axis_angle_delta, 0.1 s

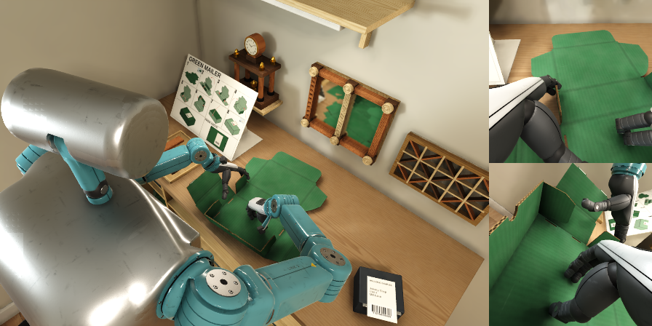R 448 -16 17, 0 -1 -100, 26 96 -1, 45, tips 16 13 124, 21 72 124, 4 74 124. L 484 106 54, -19 -60 -77, -92 -17 36, 96, tips 15 36 106, 23 -132 105, 4 -132 107. Base. Camera -79 -398 1000, 53 44 -73, 64 -77 0

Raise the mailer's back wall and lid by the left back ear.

right position: -0.3 -0.3 -1.5; rotation: 0.83 -0.28 0.49 0.5; gripper: 3.0; thumb: -0.1 0.8 0.0; index: 0.0 0.0 0.1; middle: 0.0 0.0 0.0
left position: -1.1 -0.1 1.1; rotation: -0.77 -0.64 0.00 0.5; thumb: 0.0 0.0 0.0; index: -0.2 0.3 0.2; middle: 0.1 0.3 0.1
